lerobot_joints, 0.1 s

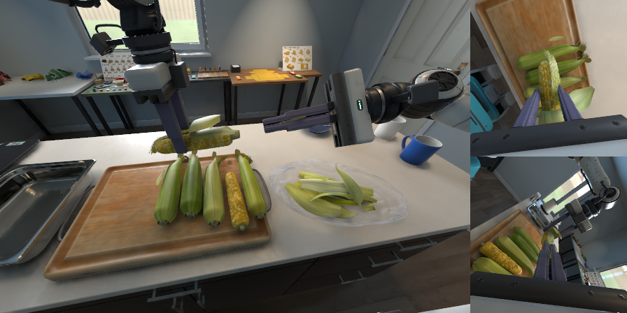R joints 89 83 -79 119 152 -44 -108, 424 -146 280, 26 93 -26, 70 1 71, 2. L joints 135 8 -126 75 -35 80 124, 481 36 228, -2 -8 -100, 97 -22 0, 41. Torso joints 389. Base. Head -12 41. Camera 153 -17 451, 74 -16 -66, -21 -98 0
{"right_j1.pos": 89.1, "right_j2.pos": 83.1, "right_j3.pos": -79.1, "right_j4.pos": 119.3, "right_j5.pos": 152.3, "right_j6.pos": -44.4, "right_j7.pos": -107.5, "right_grip.pos": 2, "left_j1.pos": 135.4, "left_j2.pos": 8.2, "left_j3.pos": -125.9, "left_j4.pos": 74.7, "left_j5.pos": -35.5, "left_j6.pos": 79.8, "left_j7.pos": 124.5, "left_grip.pos": 32, "t1.pos": 388.6, "forward.pos": 0.0, "left.pos": 0.0, "turn_left.pos": 0.0, "pan.pos": -11.9, "tilt.pos": 41.0}

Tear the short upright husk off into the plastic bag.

{"right_j1.pos": 89.6, "right_j2.pos": 86.8, "right_j3.pos": -78.8, "right_j4.pos": 119.3, "right_j5.pos": 150.1, "right_j6.pos": -47.5, "right_j7.pos": -102.3, "right_grip.pos": 0, "left_j1.pos": 135.6, "left_j2.pos": 8.3, "left_j3.pos": -125.8, "left_j4.pos": 74.9, "left_j5.pos": -35.4, "left_j6.pos": 79.8, "left_j7.pos": 124.6, "left_grip.pos": 24, "t1.pos": 388.7, "forward.pos": 0.0, "left.pos": 0.0, "turn_left.pos": 0.0, "pan.pos": -12.0, "tilt.pos": 41.0}
